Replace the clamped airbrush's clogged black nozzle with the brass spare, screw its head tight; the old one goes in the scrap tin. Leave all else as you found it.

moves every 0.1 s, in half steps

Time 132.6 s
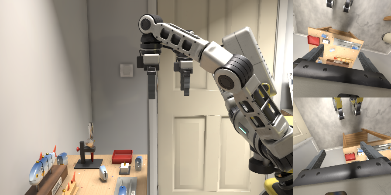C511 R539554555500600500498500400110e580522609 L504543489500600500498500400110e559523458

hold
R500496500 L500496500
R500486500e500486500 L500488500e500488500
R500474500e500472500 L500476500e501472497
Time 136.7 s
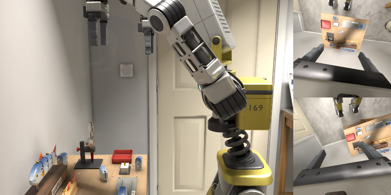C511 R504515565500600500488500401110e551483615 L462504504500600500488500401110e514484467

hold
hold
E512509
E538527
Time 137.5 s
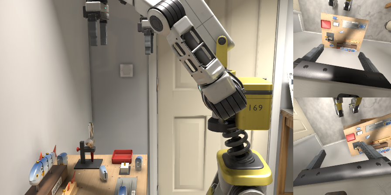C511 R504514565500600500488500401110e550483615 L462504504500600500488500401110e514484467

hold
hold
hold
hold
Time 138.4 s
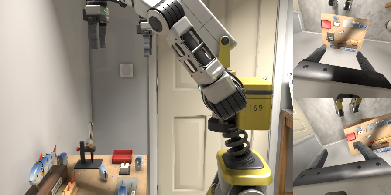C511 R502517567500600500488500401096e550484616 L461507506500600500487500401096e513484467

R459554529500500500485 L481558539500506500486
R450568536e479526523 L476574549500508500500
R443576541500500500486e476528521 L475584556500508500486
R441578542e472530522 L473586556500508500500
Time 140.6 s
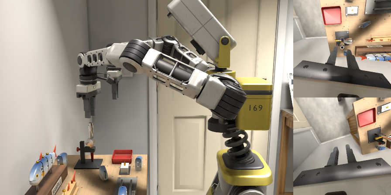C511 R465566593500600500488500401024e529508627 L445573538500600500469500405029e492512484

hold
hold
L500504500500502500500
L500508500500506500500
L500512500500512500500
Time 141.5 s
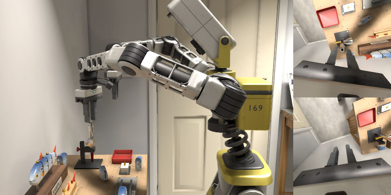C511 R465566593500600500488500401024e529508627 L445578538500600500453500412029e491515483

L500522500500516500500
L500524500500516500500e489522493
L500524500500514500500e489524489
L498522498500512500500
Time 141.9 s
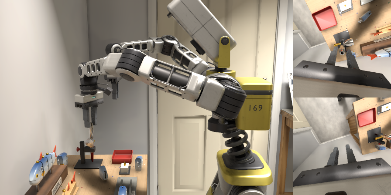C511 R465566592500600500488500401024e529508627 L445583538500600500444500417029e489519482

L498514500500508500500
L500508502500504500500
hold
hold
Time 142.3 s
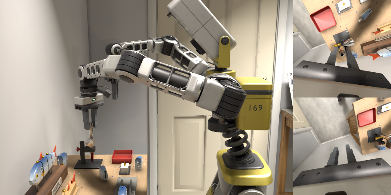C511 R465566593500600500488500401024e529508627 L445585539500600500441500419029e489520482

L500500500500500500471
hold
hold
hold
L500500500500492500500
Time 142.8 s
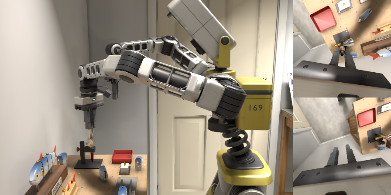C511 R465566593500600500488500401024e529508627 L445585538500600500441500419018e489520482

L500500500500454500500
L500500500500414500500
L500500500500394500500
L500500500500390500500e509484509
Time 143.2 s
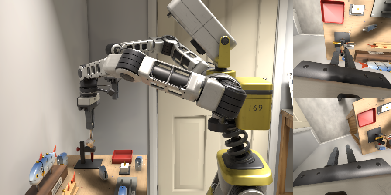C511 R465566593500600500488500401024e529508627 L445585538500600500490500400017e489519482

L500500500500390500500
L500500500500392500500
L500500500500392500500e500496502
L500500502500390500500
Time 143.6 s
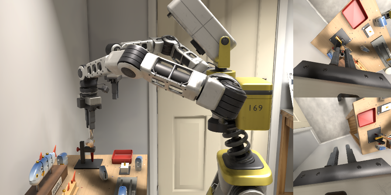C511 R465566593500600500488500401024e529508627 L445585538500600500558500418017e490516484

L500500502500390500500e500502500
L500500502500390500500
L500500502500390500500e498506496
L500500502500390500500
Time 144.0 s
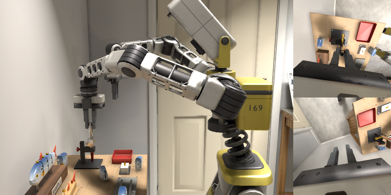C511 R465566592500600500488500401024e529508627 L445585538500600500600500497017e490517484

L500500502502392500500
L498500502500392500500e502498502
L498500502500390500500e498504498
L498500502500390500500
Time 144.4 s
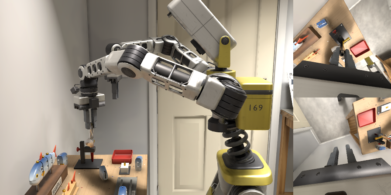C511 R465566592500600500488500401024e529507627 L445585538500600500571500571017e490516484

L498500502500390500500
L498500500500390500500e500502498
L498500500500390500500
L498500500500390500500e498504496
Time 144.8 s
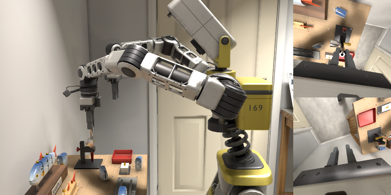C511 R465566593500600500488500401024e529508627 L445585538501600500497500600017e491516484

L498500500500390500500
L498500500500392500500e498504498
L498500500498392500500
L498500500500390500500e500500500
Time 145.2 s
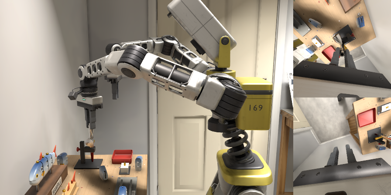C511 R465566593500600500488500401024e529508627 L445585539501600500425500566017e490516484

L498500500500390500500
L498500498498390500500
L500500498498390500500
L500500498500398500500
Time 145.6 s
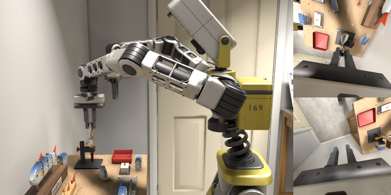C511 R465566593500600500488500401024e529508627 L445585539500600500400500491017e491515485

L500500498500436500500
R500500500 L500500500498476500500
hold
hold
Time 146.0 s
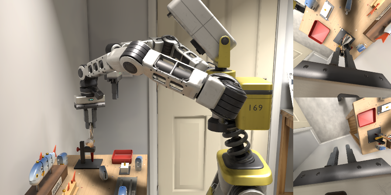C511 R465566593500600500488500401024e529508627 L445585539500600500407500462017e492514486

L500500498500502500510
hold
L500500500500500500500
hold
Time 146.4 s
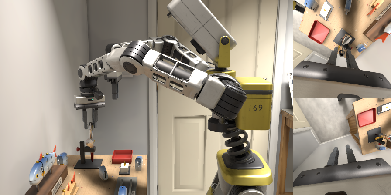C511 R465566593500600500488500401024e529508627 L445585538500600500407500463027e492514486

L500500500500508500500
L500500500500550500500
L500500500500594500500
L500500500500616500500
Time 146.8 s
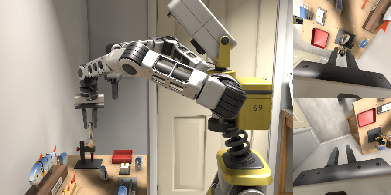C511 R465566593500600500488500401024e529508627 L445585539500600500400500498027e491515485

L500502500500620500500
L500500500500620500500
L500500500500620500500
L500500500500620500500
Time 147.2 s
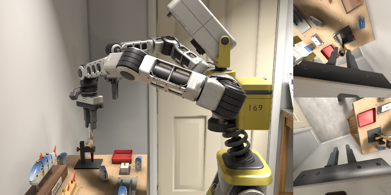C511 R465566593500600500488500401024e529508627 L445585539500600500428500569027e489518483

L500502500500620500500
L500500500500620500500
L500500500500620500500
L500500498500620500500
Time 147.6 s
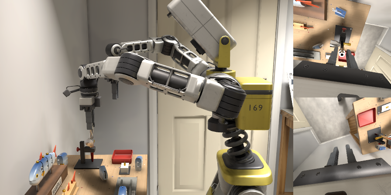C511 R465566593500600500488500401024e529508627 L445585539500600500520500598027e488522481

L498500500502620500500
L500500500502620500500
L500500500500620500500
L500500500500620500500
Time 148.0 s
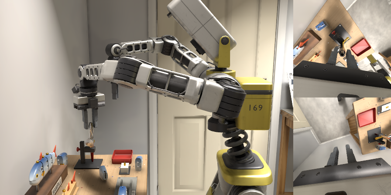C511 R465566593500600500488500401024e529508627 L445585538500600500589500546027e487525480

L500500500500620500500e500504498
L500500500500620502500
L500500502500620500500
L500500500500620500500
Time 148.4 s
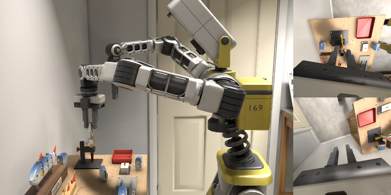C511 R465566593500600500488500401024e529508627 L445585538500600500591500459027e486526479

L500502500500620500500
L500500498500620500500
L500500500500620500500
L500500500500620500500
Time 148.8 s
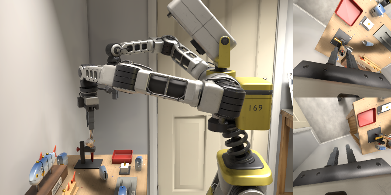C511 R465566593500600500488500401024e529508627 L445585538500600500536500407027e486529479

L500500500500612500473
L500500500500570500500
L500500502500526500500
hold
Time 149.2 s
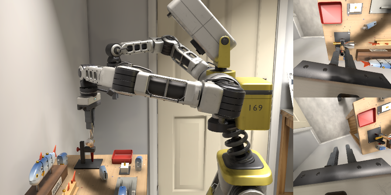C511 R465566593500600500488500401024e529508627 L445585538500600500472500404018e485530478

L500500500500492500500
L500500500500450500500e502490502
L500500500500404500500
L502500500500384500500
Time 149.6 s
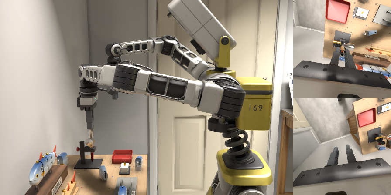C511 R465566593500600500488500401024e529508627 L445585538500600500508500400018e486528479

L500500500500380498500
L500500500500380498500
L500500500500380500500
L500500502500380500500
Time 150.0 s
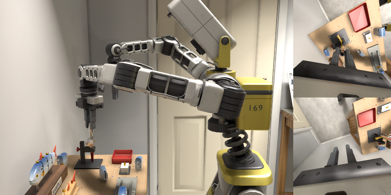C511 R465566593500600500488500401024e529508627 L445585538500600500576500435018e486527479

L500500502500380500500e504486503
L500500502500380500500
L500500502500380500500
L498500502500380500500
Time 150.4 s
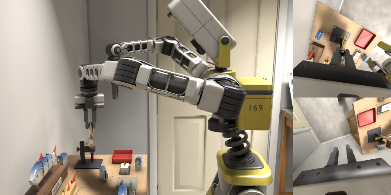C511 R465566593500600500488500401024e529508627 L445585538500600500596500529018e487525480

L498500502500380500500
L498500502500380500500
L498500502500380500500e507482507
L498500500500380500500
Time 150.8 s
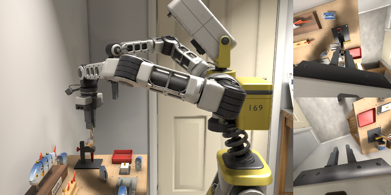C511 R465566593500600500488500401024e529508627 L445585538501600500537500593018e488522481

L498500500500380500500
L498500500500380500500
L498500500498380500500
L498500500498378500500
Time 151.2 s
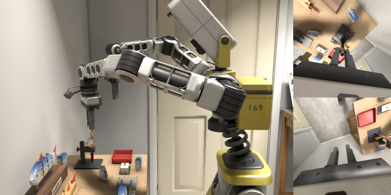C511 R465566593500600500488500401024e529508627 L445585539500600500451500587018e489519482

L498500500500386500500
L498500498500430500500
L498500498500476500500
L498500498500496500500
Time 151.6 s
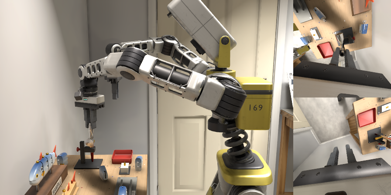C511 R465566593500600500488500401024e529508627 L445585539500600500413500550018e489518483

hold
L498500498498500500510
L498500498498500500509
hold
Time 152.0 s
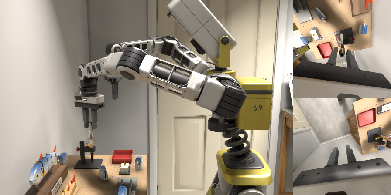C511 R465566593500600500488500401024e529508627 L445585538500600500413500549027e490518483

hold
L502500500500510500500
L502500500502550500500
L500500500502594500500
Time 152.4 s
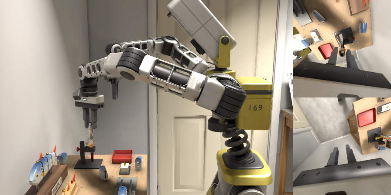C511 R465566593500600500488500401024e529507627 L445585538500600500421500562027e489518482

L500500500500616500500
L500500502500620500500e498508498
L500500500500620500500
L500500500500620502500
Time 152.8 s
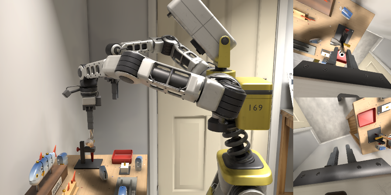C511 R465566593500600500488500401024e529508627 L445585538500600500486500599027e488521481

L500500500500620500500
L500500500500620500500
L500500500500620500500
L500500500500620500500
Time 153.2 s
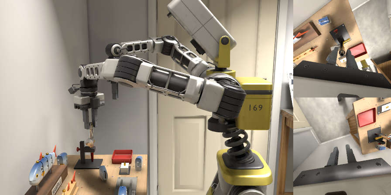C511 R465566593500600500488500401024e529508627 L445585538500600500576500565027e487524480

L500500500500620500500
L500502500500620500500
L500500500500620500500
L500500500500620500500
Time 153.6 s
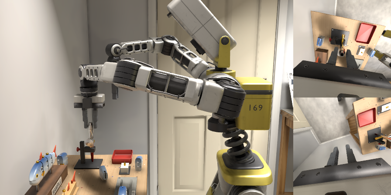C511 R465566593500600500488500401024e529508627 L445585538500600500598500481027e486526479

L500500500500620500500e500504498
L500500500500620500500
L500500500500620500500
L500500500500620500500
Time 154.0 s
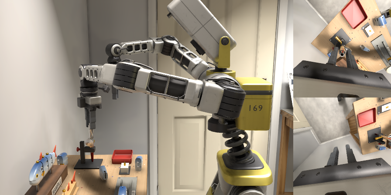C511 R465566593500600500488500401024e529508627 L445585538500600500556500417027e486528479

L500500500500620500500
L500500500500612500474
L500500500500570500500
L500500500500526500500
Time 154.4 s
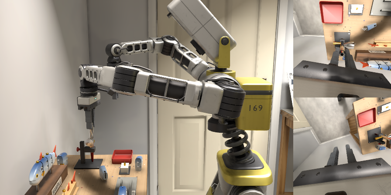C511 R465566593500600500488500401024e529508627 L445585538500600500474500403018e485530478

hold
L500500500500492500500
L500500500500450500500
L500500500500406500500
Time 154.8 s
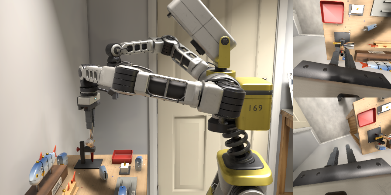C511 R465566593500600500488500401024e529508627 L445585538500600500487500401018e485530478

L500500500500384500500e502486504
L500500500500380500500
L500500500500380500500
L500500500500380500500
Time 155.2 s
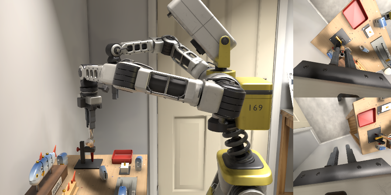C511 R465566593500600500488500401024e529508627 L445585538500600500568500427018e486527479

L500500500500380500500
L500500500500380500500
L500500500500380500500
L500500500500380500500e505484505
